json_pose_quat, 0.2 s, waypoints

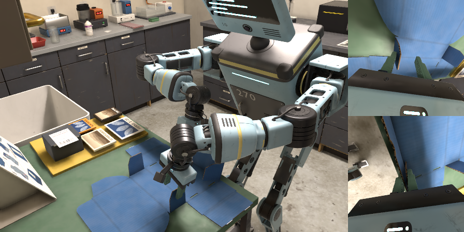R 451 -65 892, 32 -1 -95, 95 -4 32, 10. L 650 91 918, -1 -29 -96, -5 -96 29, 50. Base. Camera 1094 653 1562, -56 -68 -48, -75 66 -5
{"right": {"position": [0.451, -0.065, 0.892], "rotation": [0.115, 0.713, 0.682, 0.113], "gripper": 0.010}, "left": {"position": [0.650, 0.091, 0.918], "rotation": [0.145, 0.989, -0.024, -0.004], "gripper": 0.050}, "base": [0.000, 0.000, 0.000]}

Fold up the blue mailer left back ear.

{"right": {"position": [0.451, -0.066, 0.888], "rotation": [0.116, 0.713, 0.683, 0.107], "gripper": 0.000}, "left": {"position": [0.650, 0.072, 0.913], "rotation": [0.102, 0.995, -0.024, -0.002]}}
